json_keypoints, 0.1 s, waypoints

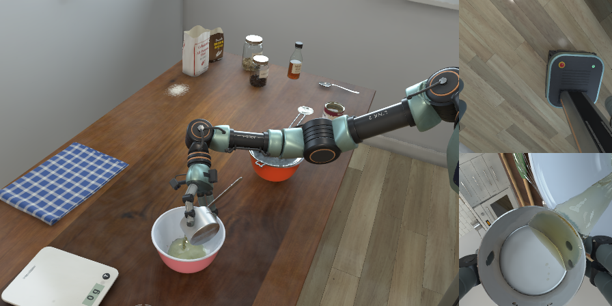R 638 -295 163, 24 85 -48, -57 -27 -77, 71, tips 0 -48 145, 12 40 146, -12 41 146. L 314 325 345, 0 0 -100, 0 -100 0, 126, tips 0 75 145, 12 -74 147, -12 -74 147. Camera 871 367 899, -32 -74 -60, -93 35 7
{"right": {"points": [608.6, -396.9, 219.9, 663.5, -283.0, 198.0, 611.7, -307.9, 127.4], "thumb": [0.0, -47.6, 145.4], "index": [11.5, 39.8, 146.4], "middle": [-11.5, 41.2, 146.4]}, "left": {"points": [314.5, 325.8, 465.0, 314.2, 252.3, 345.2, 314.3, 398.4, 344.8], "thumb": [0.0, 75.1, 145.4], "index": [11.5, -74.1, 146.5], "middle": [-11.5, -74.1, 146.5]}}

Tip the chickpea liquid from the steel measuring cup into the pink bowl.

{"right": {"points": [605.0, -412.8, 202.9, 667.8, -303.6, 200.1, 620.2, -304.7, 139.8], "thumb": [0.0, -23.2, 142.4], "index": [11.5, 19.7, 143.4], "middle": [-11.5, 22.2, 143.4]}, "left": {"points": [313.4, 326.5, 464.8, 313.2, 253.1, 345.1, 313.2, 399.2, 344.6]}}
